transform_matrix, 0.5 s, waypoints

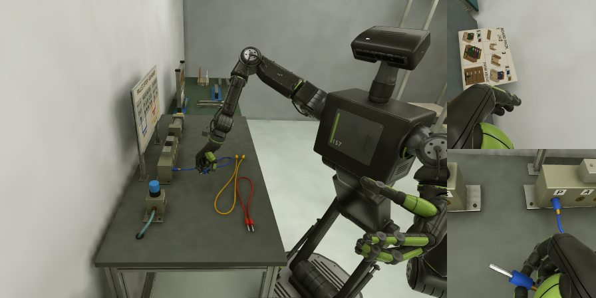R 460 -339 929, 8 49 -87, 48 -78 -40, 0, tips 17 35 105, 19 57 107, 7 45 62, -10 43 56, -22 42 51. L 499 277 1261, 64 -76 13, -76 -60 25, 96, tips 15 12 123, 21 -106 124, 4 -106 125, -13 -107 122, -28 -104 102. Base. Camera 874 415 1540, -47 -73 -49, -85 52 4
right matrix: 0.874 0.480 0.080 0.460 0.386 -0.783 0.488 -0.339 0.297 -0.396 -0.869 0.929; gripper: 0.000; thumb: 0.017 0.035 0.105; index: 0.019 0.057 0.107; middle: 0.007 0.045 0.062; ring: -0.010 0.043 0.056; little: -0.022 0.042 0.051
left matrix: 0.113 -0.762 0.637 0.499 0.253 -0.598 -0.761 0.277 0.961 0.247 0.126 1.261; gripper: 0.096; thumb: 0.015 0.012 0.123; index: 0.021 -0.106 0.124; middle: 0.004 -0.106 0.125; ring: -0.013 -0.107 0.122; little: -0.028 -0.104 0.102
base: 0.000 0.000 0.000

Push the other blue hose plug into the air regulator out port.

right matrix: 0.923 0.328 0.199 0.472 0.200 -0.854 0.481 -0.321 0.328 -0.404 -0.854 0.929; thumb: 0.020 0.055 0.093; index: 0.023 0.037 0.094; middle: 0.007 0.045 0.063
left matrix: 0.112 -0.763 0.637 0.500 0.253 -0.598 -0.761 0.277 0.961 0.247 0.126 1.261
